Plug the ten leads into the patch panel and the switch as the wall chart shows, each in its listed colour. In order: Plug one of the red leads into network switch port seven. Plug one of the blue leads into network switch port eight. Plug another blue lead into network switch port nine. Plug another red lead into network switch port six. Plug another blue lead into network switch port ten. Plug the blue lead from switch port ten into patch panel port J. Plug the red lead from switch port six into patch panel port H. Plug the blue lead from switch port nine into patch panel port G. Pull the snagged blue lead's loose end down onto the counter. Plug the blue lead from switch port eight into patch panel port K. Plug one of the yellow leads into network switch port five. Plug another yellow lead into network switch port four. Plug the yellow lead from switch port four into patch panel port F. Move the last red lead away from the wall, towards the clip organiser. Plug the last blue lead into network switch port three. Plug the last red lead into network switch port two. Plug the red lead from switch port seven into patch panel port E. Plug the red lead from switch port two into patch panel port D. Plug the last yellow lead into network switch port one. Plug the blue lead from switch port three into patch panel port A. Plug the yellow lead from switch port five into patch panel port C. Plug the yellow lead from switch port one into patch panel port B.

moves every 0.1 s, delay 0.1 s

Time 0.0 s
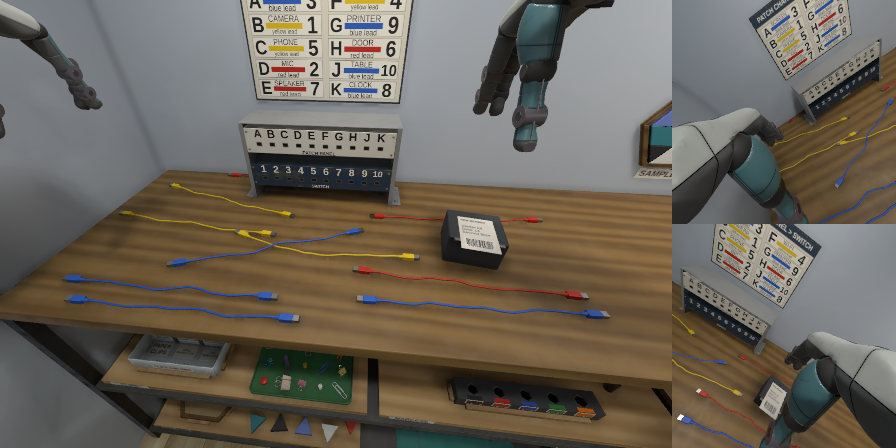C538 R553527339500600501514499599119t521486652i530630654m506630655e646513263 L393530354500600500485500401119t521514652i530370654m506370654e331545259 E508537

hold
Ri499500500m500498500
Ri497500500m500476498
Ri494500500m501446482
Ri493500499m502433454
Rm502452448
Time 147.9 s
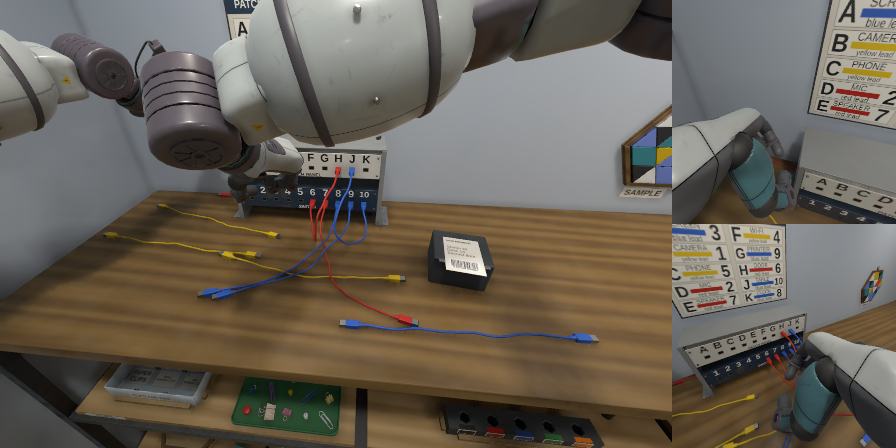C535 R463561362465584541576500565014t524535633i526582635m509555593e571489317 L416556421549584523542500409014t524466633i526418635m509446593e357518278 E495534

R485520486500480501500e515517505
R487525488500479501500e515517504
R488529490500479501500e517520505
R489530490500479501500e516522505
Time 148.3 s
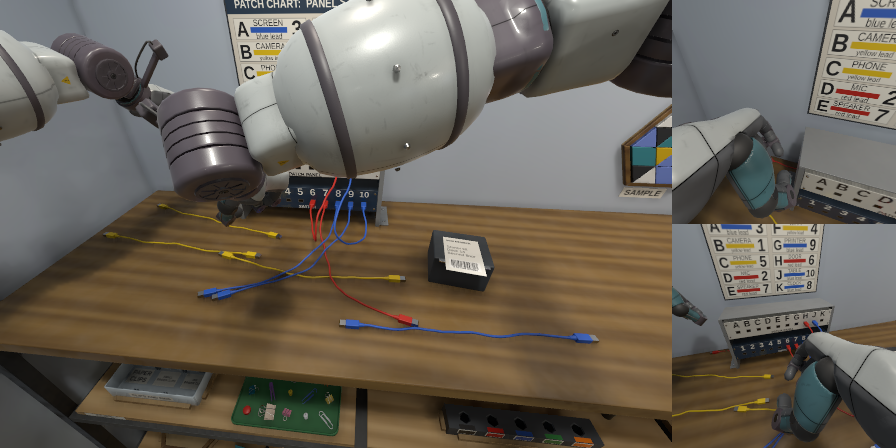C535 R456568356455584529554500584014t524535633i526582635m509555593e576495319 L416556421549584523542500409014t524466633i526418635m509446593e357518278 E495534

R489531491500480501500
R489531491500480501500
R489531490499480501500
R489531491499479501500
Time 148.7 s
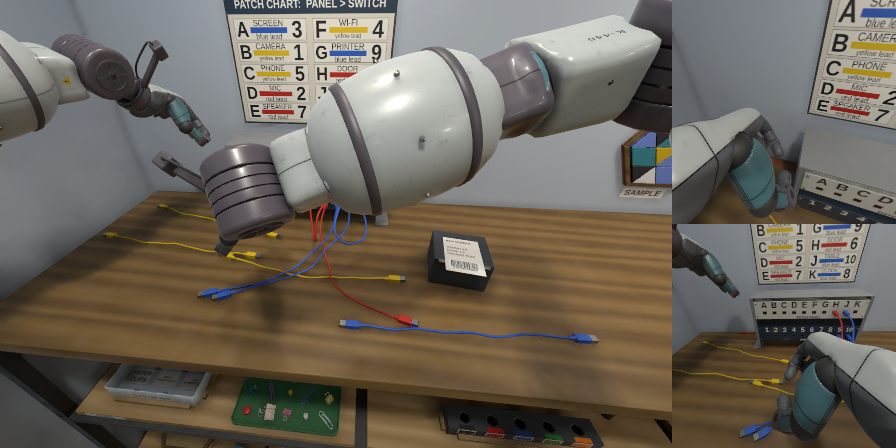C535 R450582351448584514524499597014t524535633i526582635m509555593e583507322 L416556421549584523542500409014t524466633i526418635m509446593e357518278 E495534

R489531491500479501500e510521503
R489531491500480501500
R489532492500481501500
R490533493500484501500
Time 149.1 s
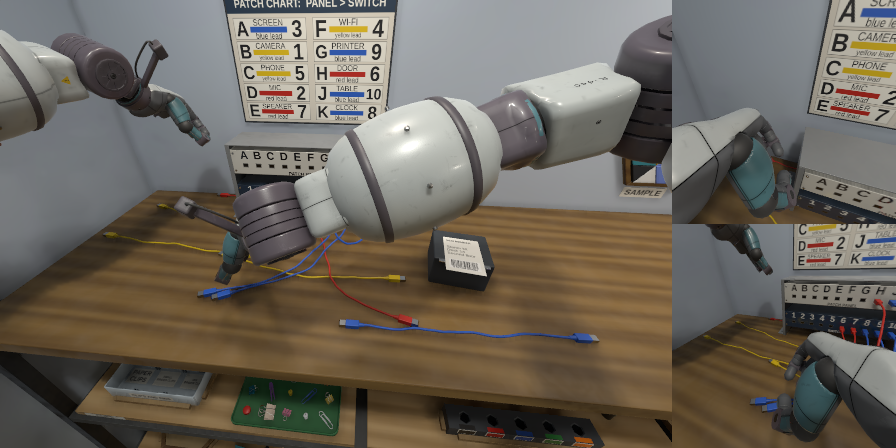C535 R446592346446584500499500600014t524535633i526582635m509555593e585512323 L416556421549584523542500409014t524466633i526418635m509446593e357518278 E495534

R495531496500489500500
R498525499e499515504
R500515501499499501500
hold
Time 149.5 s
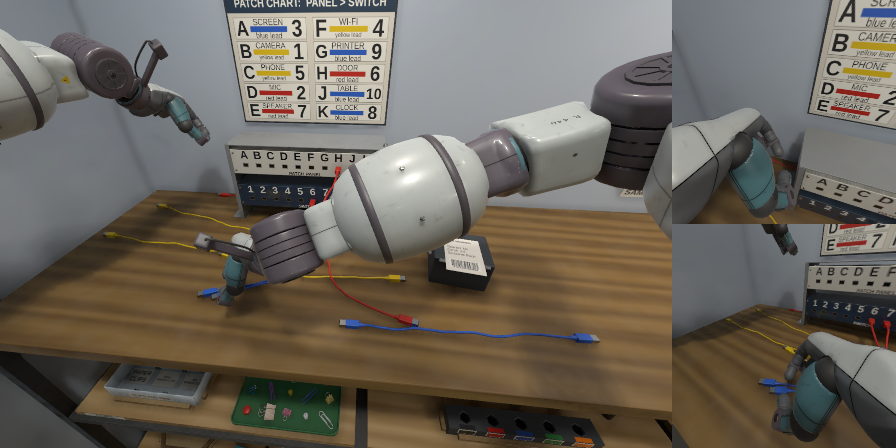C535 R443603344447584491483499599014t524535633i526583635m509555593e585520325 L416555421549584523542500409014t524466633i526418635m509446593e357518277 E495534

hold
hold
hold
hold
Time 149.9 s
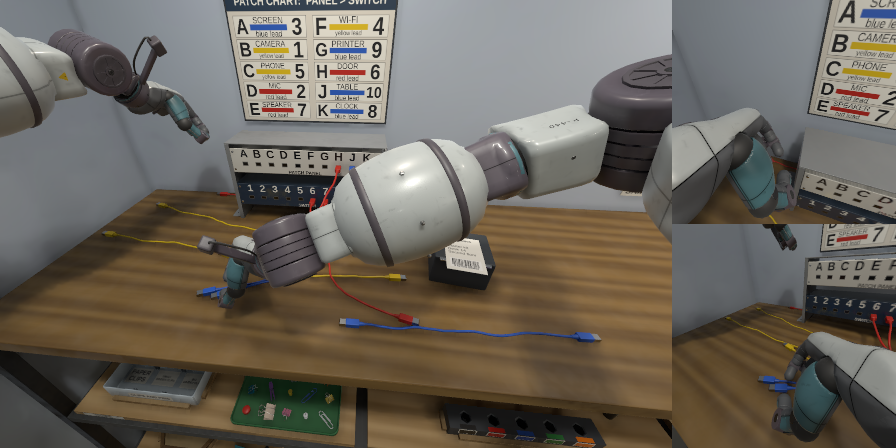C535 R443604344446584491483500599014t524535633i526582635m509555593e585521325 L416554421549584523542500409014t524466633i526418635m509446593e357518277 E495534

R496506506500493500500
R492512512500486500500
R491517515500484500500
R493518514500486500500
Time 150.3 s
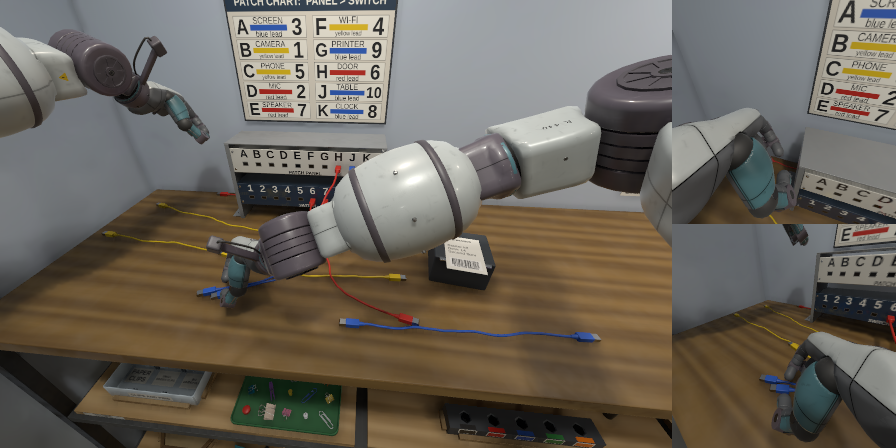C535 R441607346448584484471500596014t524535633i526582635m509555593e585521325 L416554421549584523542500409014t524466633i526418635m509446593e357518277 E495534

R496519509500491500500
R498517504e496510503
R500511500500499501500e499508501
Re500503500 Le500498499
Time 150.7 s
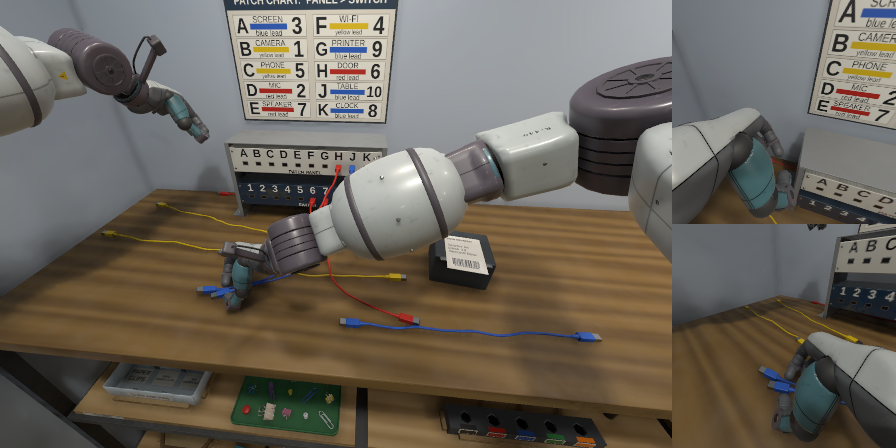C535 R440614349450584479461500592014t524535633i526582634m509555593e582522326 L416554421549584523542500409014t524466633i526418635m509446593e357517277 E495534

Ri499500501
hold
hold
Rt499498501
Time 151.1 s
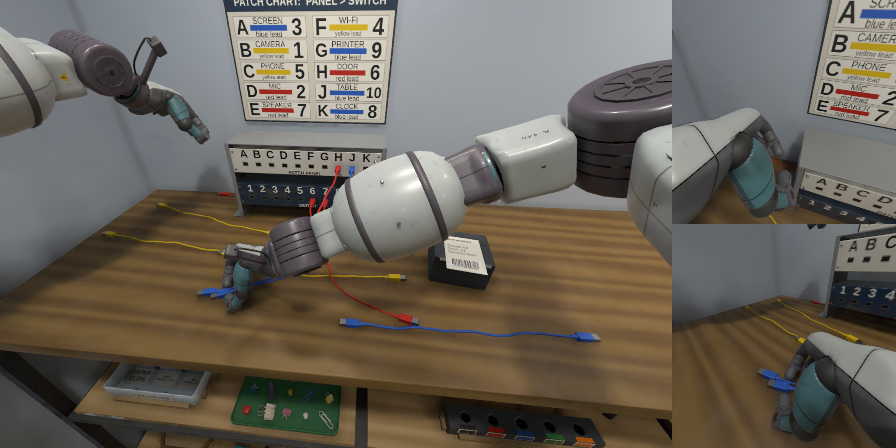C535 R440615349450584478461500592013t525535632i526582635m509555593e582523326 L416554421549584523542500409014t524466633i526418635m509446593e357517277 E495534

hold
Rt499498502
Rt499500501i500499501
Rt499504501i500496501
hold
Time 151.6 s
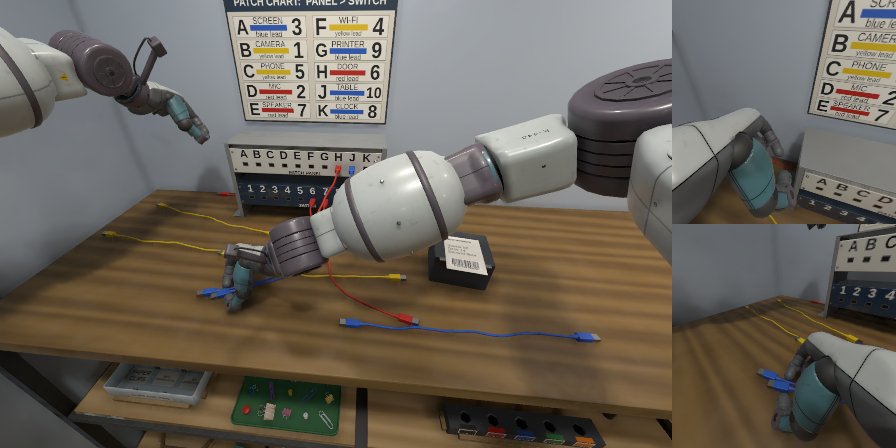C535 R440615349450584478461500592013t525535633i526581635m509555593e582523326 L416554421549584523542500409014t524466633i526418635m509446593e357517277 E495534

Ri501495500
Ri501495500
Rt499502500i500495500
Rt499502500i500495500
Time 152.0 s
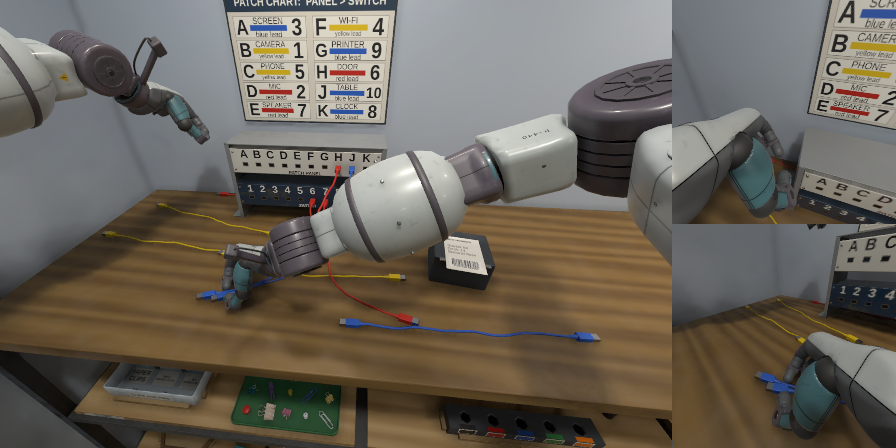C535 R440615349450584478461500592006t525538633i527574636m509555593e582523326 L416554421549584523542500409014t524466633i526418635m509446593e357517278 E495534

Rt499503500i500495500
Rt499498500i501495500
Ri501494499
Ri501494499
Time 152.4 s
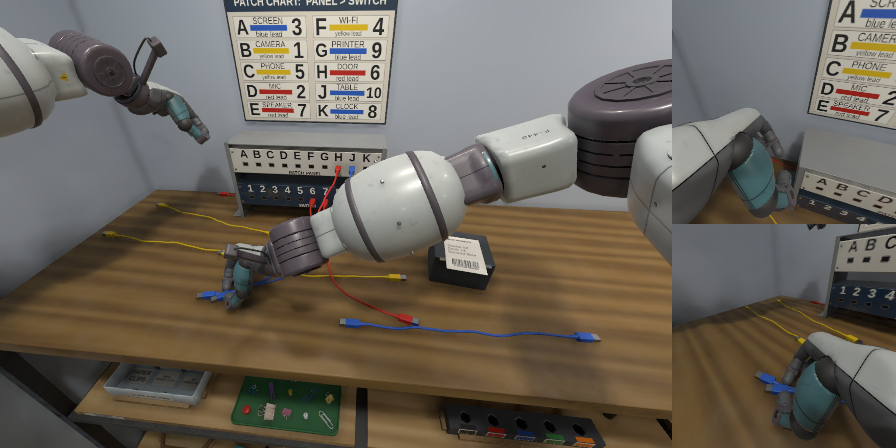C535 R440615349449584479461500592005t525538633i527571636m509555593e582523326 L416554421549584523542500409014t524466633i526418635m509446593e357517277 E495534

Ri500494499
Rt499502500i500498499
Rt500507499i501495497m500499498
Rt500511497i502491495m500499496
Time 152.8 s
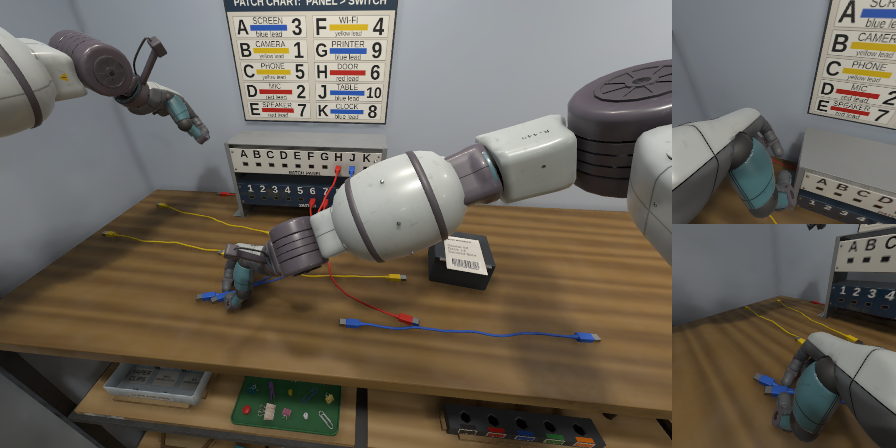C535 R440615349449584479461500592004t525537633i527569636m509555592e582523326 L416554421549584523542500409014t524466633i526418635m509446593e357517277 E495534

Rt500511496i502490494
Rt500511496i502489494m500500496
Rm500500496
R499500501m500500496
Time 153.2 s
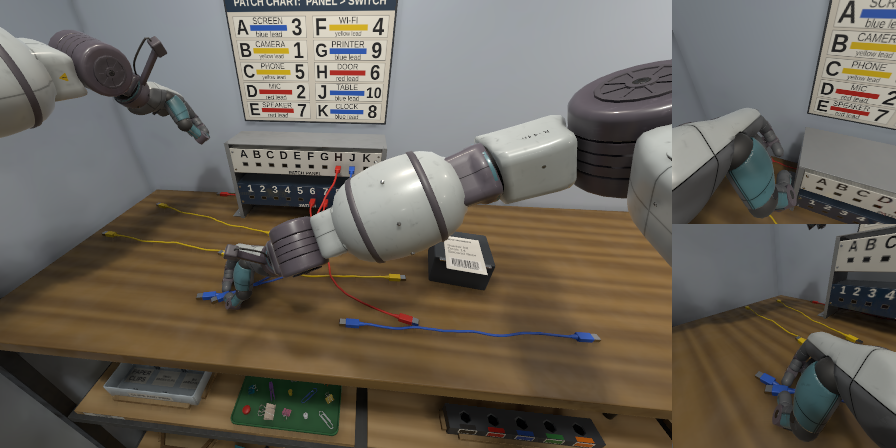C535 R440615349449584478461500592002t525539633i527568636m509554588e582523326 L416554421549584523542500409014t524466633i526418635m509446593e357517277 E495534

R499492501m500500496
R499481501m500500496
R500465499t501510497i502490495m500500496
R500454496t500507498i501493497m500500496
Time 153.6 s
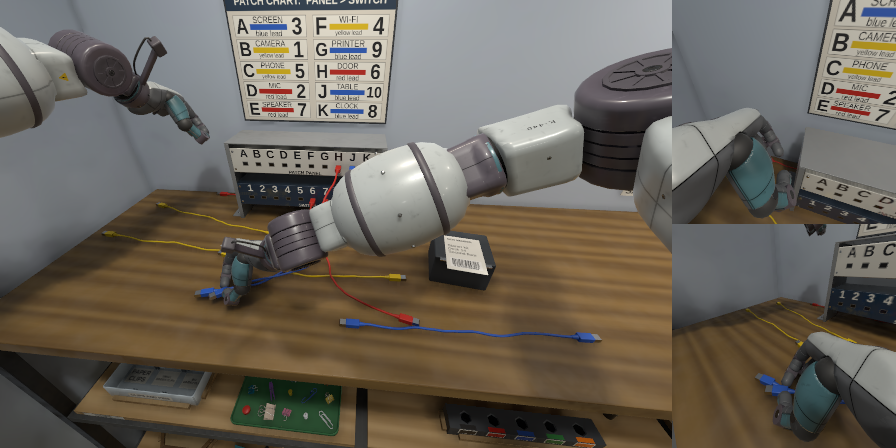C535 R440610349449584478461500592002t524539633i527568636m509554582e582520325 L416555421549584523542500409014t524466633i526418635m509446593e357517277 E495534

R502448494500504499500t500506498m500501497e502455487
R504450494500508499500t500506498i501493497e504458486
R507460500500513500500m500501499e506473489
R510471506500517500500t501508498i502491496e505485493
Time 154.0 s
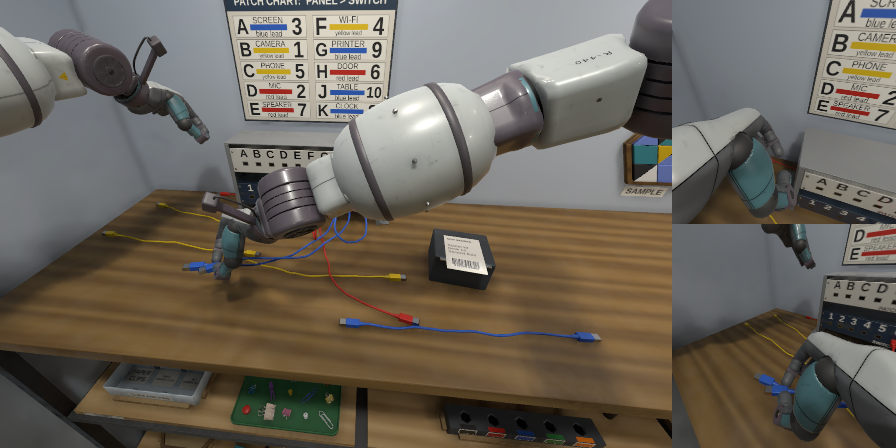C535 R441590347448584483468500595003t524539633i527569637m509555579e584504321 L416554421549584523542500409014t524466633i526418635m509446593e357517277 E495534

R512481509500519499500t501509497i502490495e502490496
R512482511500520499500t501510496i502489494e498488496
R512483510500520499500t501511495i502488493
R511483510500520499500t501512495
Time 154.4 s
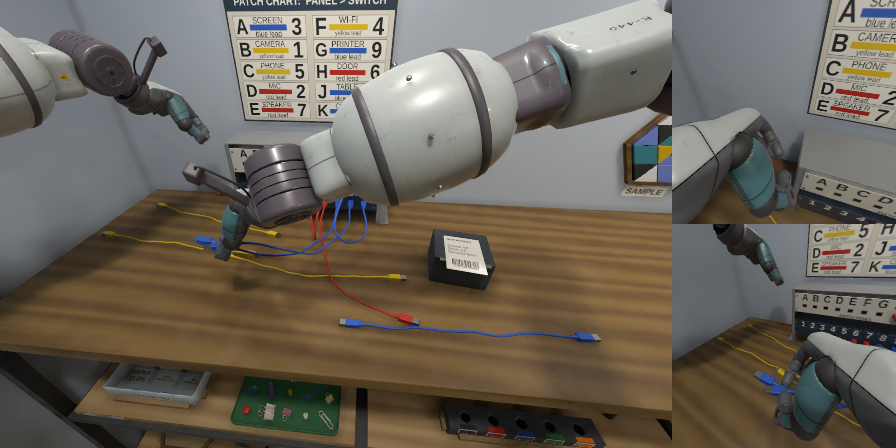C535 R446581351445584497494500600003t524539634i527568637m509555579e585499318 L416554421549584523542500409014t524466633i526418635m509446593e357517277 E495534

R511482511500520499500
R511483511500520499500e491494500
R511483511501521499500e492501503
R511485511501521499500e489499503
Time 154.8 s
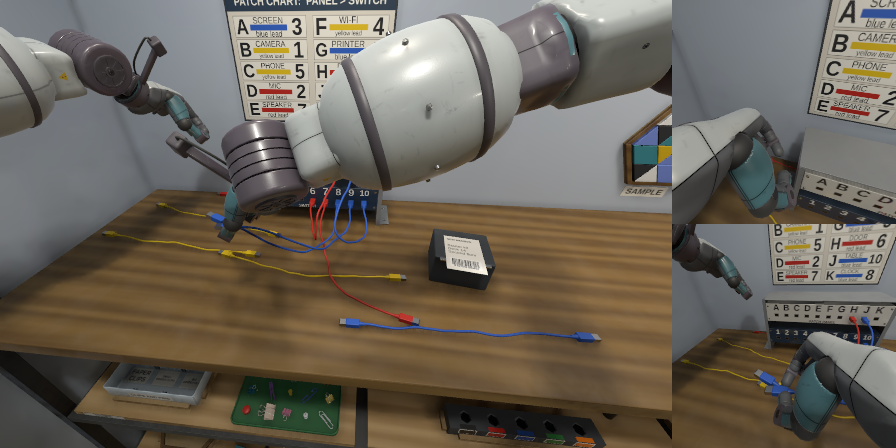C535 R451574356447584511522501598003t524539634i527568637m509555579e583495317 L416554421549584523542500409014t524466633i526418635m509446593e357517277 E495534

R512488512500520499500i503487492
R513490513500520499500
R514493514500520499500
R514496515500521499500
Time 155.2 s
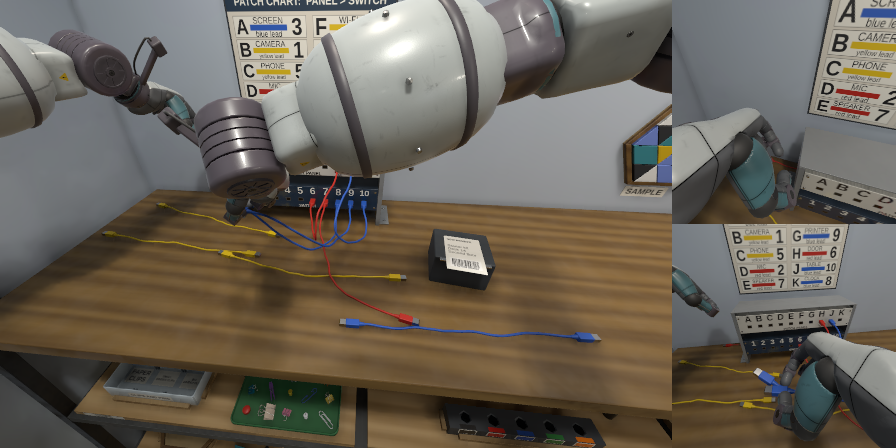C535 R456569362452584526548501588003t524539634i529568637m509555579e579494318 L416554421549584523542500409014t524466633i526418635m509446593e357517277 E495534

R515499516500521499500
R515500516500520499500
R515500517500520499500e482495501
R515501517500521499500
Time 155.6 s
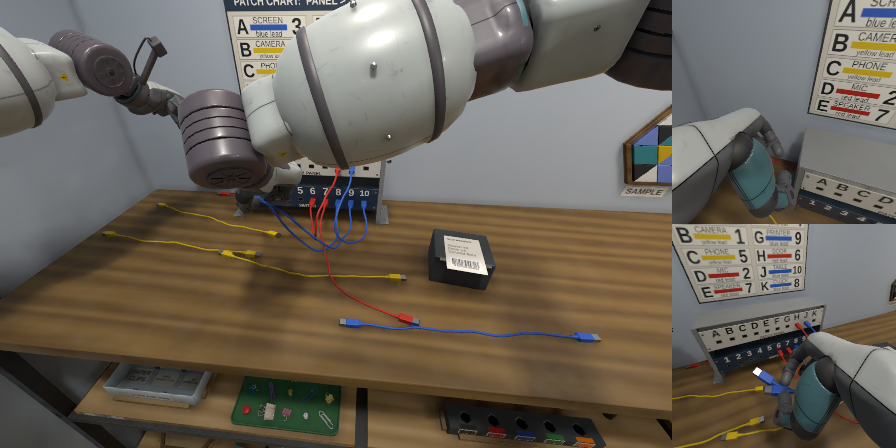C535 R463569368461584537571501571003t524539634i530568638m509555578e574493319 L416555421549584523542500409014t524466633i526418635m509446593e357517277 E495534

R515500516500521499500
R516501517500520499500
R516500517500520499500
R515501517500520499500
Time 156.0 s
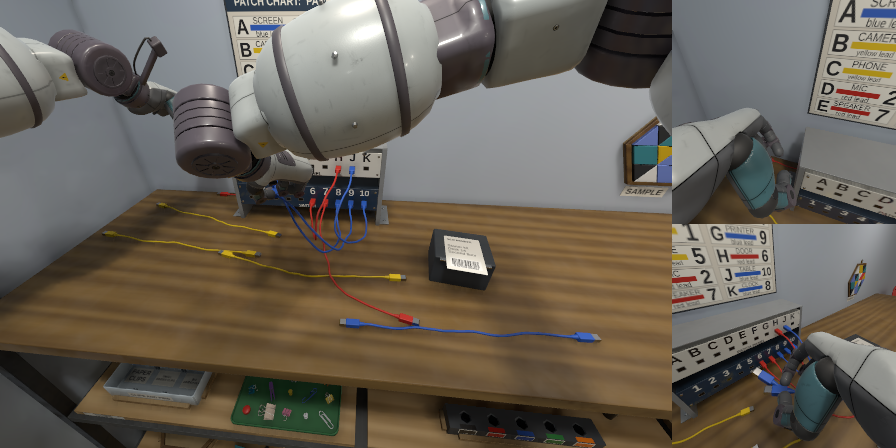C535 R470569375473585546588501548003t524539634i530568638m509555578e567493320 L416554421549584523542500409014t524466633i526418635m509446593e357517277 E495534

R514500517500520499500
R514499517500520500500
R515498517500521500500e482500501
R515498517500520499500e480496499
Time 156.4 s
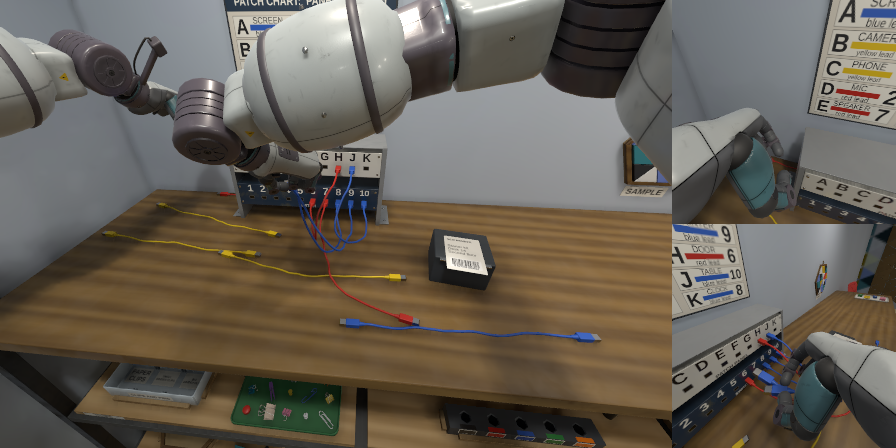C535 R477568383487585551598501522003t524539634i530568638m509555578e562495321 L416554421549584523542500409014t524466633i526418635m509446593e357517277 E495534

R515497517500520499500e480498500
R515498518500520500500e484506503
R516498519500520500500
R515500522500519499500
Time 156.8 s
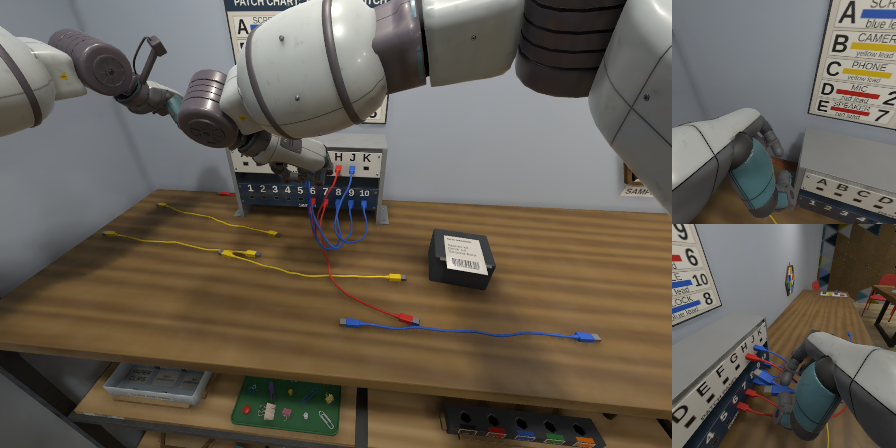C535 R483567390502585553600501493003t524539634i530568638m509555578e555494322 L416554421549584523542500409014t524466633i526418635m509446593e357517277 E495534

R513502530500516499500
R511507535500512500500
R508508533
R505507525501502500500
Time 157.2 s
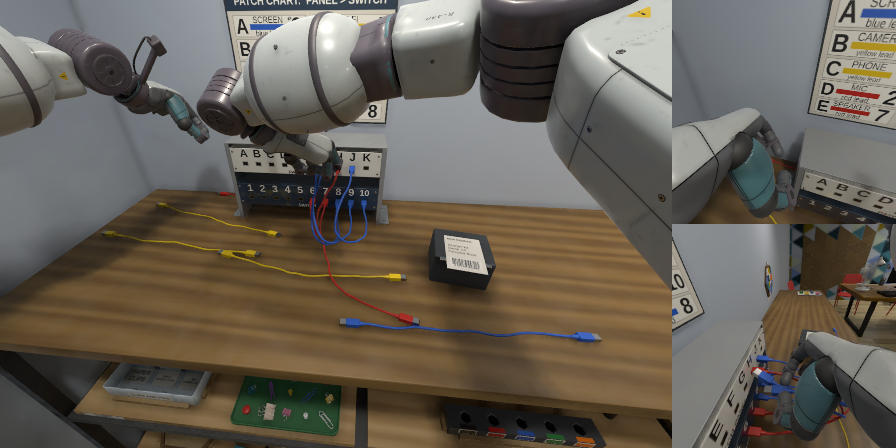C535 R490569403514586550596501472003t524539634i530568638m509555578e547502324 L416554421549584523542500409014t524466633i526418635m509446593e357517277 E495534

R502503513
hold
Rt501511496i500489493
R500500500t501508497i499491495
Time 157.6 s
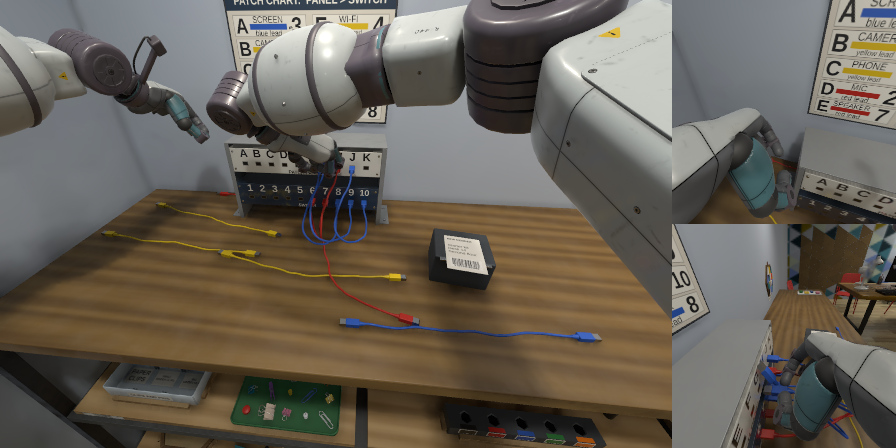C535 R490570406514585550596501472003t524539634i530568637m509555578e545504325 L416554421549584523542500409014t524466633i526418635m509446593e357517277 E495534

Rt500507498i499492496
hold
hold
hold
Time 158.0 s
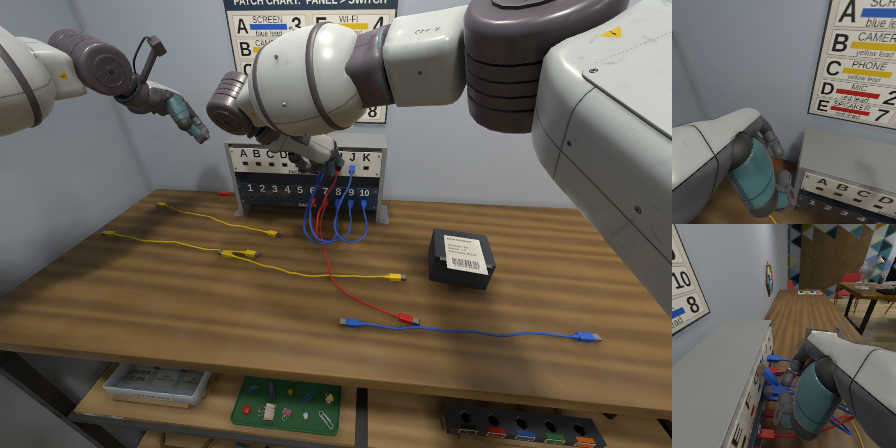C535 R490570407514585551596501472003t523539634i527569638m509555578e545504325 L416554421549584523542500409014t524466633i526418635m509446593e357517277 E495534

R500500500
R501501502499499499500
R502504506497497498500
R502505506496497498500
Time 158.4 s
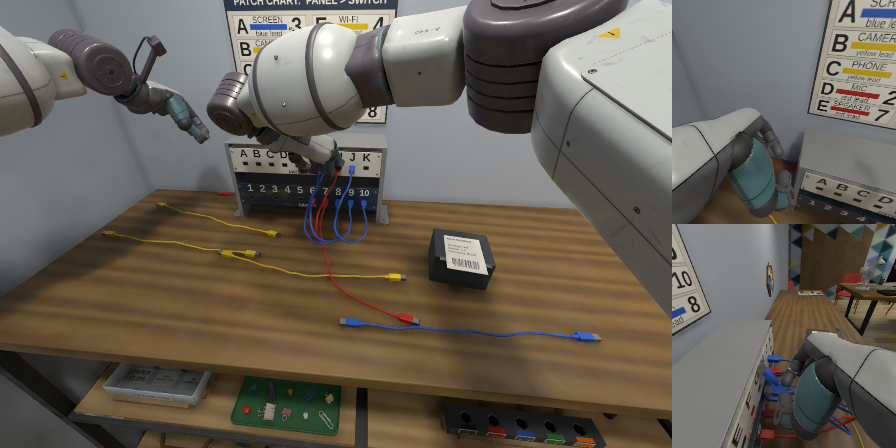C535 R490570407514585550596500473003t523539634i527569638m509555578e545504325 L416554421549584523542500409014t524466633i526418635m509446593e357517277 E495534

R501503504
hold
Rt501509497i502491495
Ri502490494
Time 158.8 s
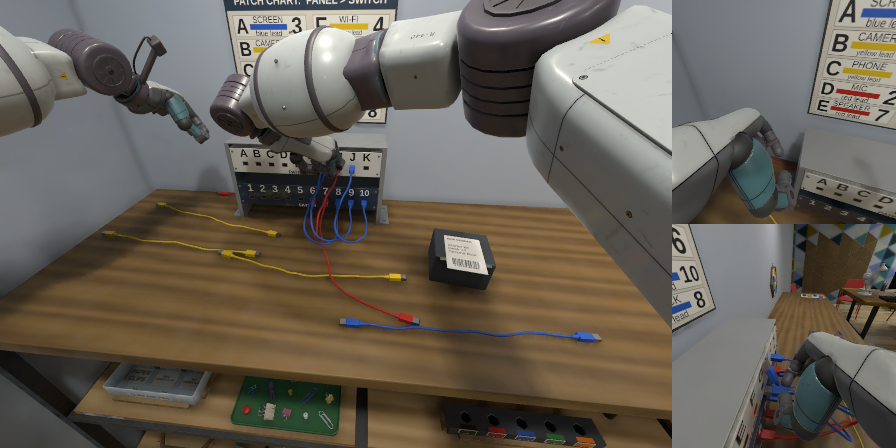C535 R490571408514587548597498475003t523539634i527569638m509555578e544505325 L416554421549584523542500409014t524466633i526418635m509446593e357517277 E495534

Rt501507497i502492495
hold
hold
R503499501501501500500t501509497i501490495
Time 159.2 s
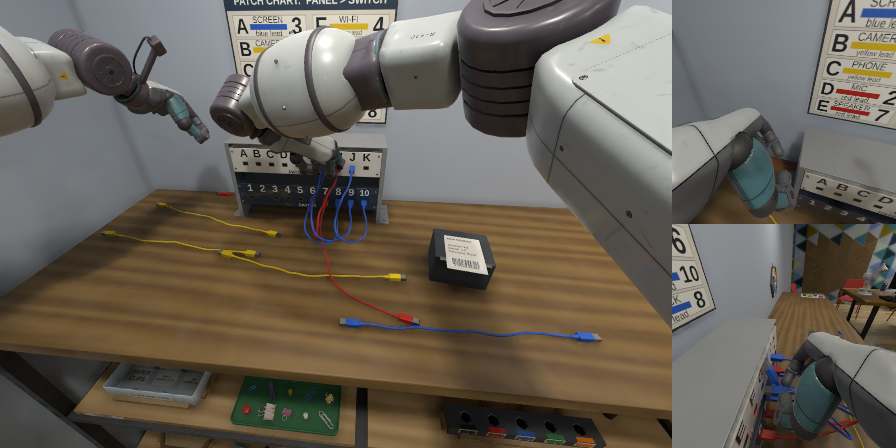C535 R490571408514587548597498475003t524539634i528568638m509555578e544505325 L416554421549584523542500409014t524466633i526418635m509446593e357517277 E495534

R505499501501503500500t501508497i501491495
R504499501i501492495
hold
hold
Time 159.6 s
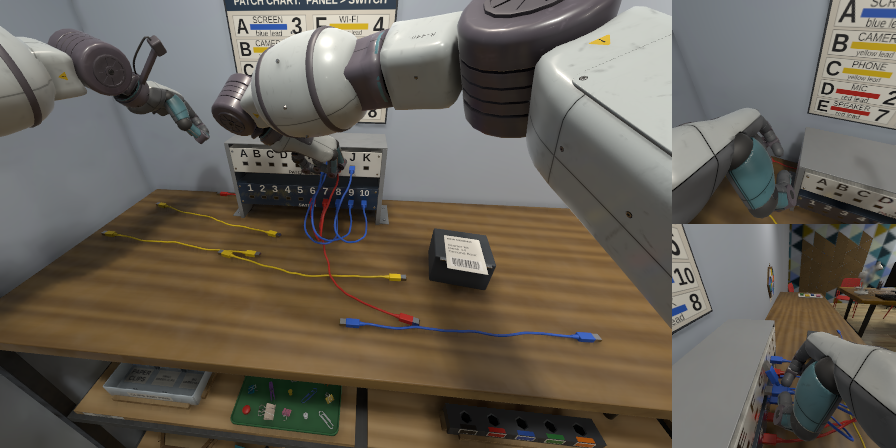C535 R492571409515586548596498472003t523539634i527568638m509555578e544505325 L416554421549584523542500409014t524466633i526418635m509446593e357517277 E495534

hold
hold
R501499501501500499500t501510496i502490494m500500501
R501499502t502513495i503487492
